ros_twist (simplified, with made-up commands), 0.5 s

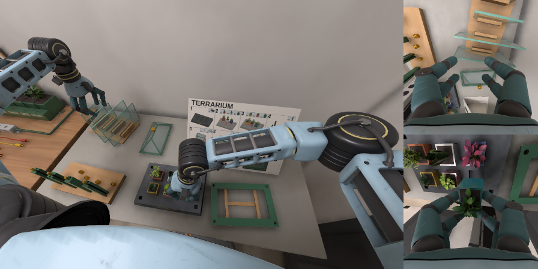R 242 117 127, -13 17 -98, 10 -98 -18, 34, tips 19 -25 131, 19 25 131, -19 15 129, -19 -15 129. L 445 559 221, 0 0 -100, 100 3 0, 46, tips 19 31 131, 19 -31 131, -19 -30 131, -19 30 131. Base. Head 15 53. Camera 125 22 636, 58 15 -80, 26 -97 0

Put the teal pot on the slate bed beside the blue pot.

right_twist: {linear: {x: -0.001, y: -0.001, z: -0.050}, angular: {x: 0.00, y: 0.00, z: 0.00}}
right_gripper: {position: 0.019}
right_thumb: {thumb_x: 0.000, thumb_y: -0.001, thumb_z: 0.002}
right_index: {index_x: 0.000, index_y: 0.002, index_z: 0.004}
right_middle: {middle_x: 0.000, middle_y: 0.001, middle_z: 0.001}
right_ring: {ring_x: 0.000, ring_y: -0.001, ring_z: 0.001}
left_twist: {linear: {x: 0.000, y: 0.000, z: 0.000}, angular: {x: 0.00, y: 0.00, z: 0.00}}
left_gripper: {position: 0.046}
left_thumb: {thumb_x: 0.000, thumb_y: 0.000, thumb_z: 0.000}
left_index: {index_x: 0.000, index_y: 0.000, index_z: 0.000}
left_middle: {middle_x: 0.000, middle_y: 0.000, middle_z: 0.000}
left_ring: {ring_x: 0.000, ring_y: 0.000, ring_z: 0.000}
cmd_vel: {linear: {x: 0.000, y: 0.000}, angular: {z: 0.000}}
head: {pan: 0.00, tilt: 0.00}
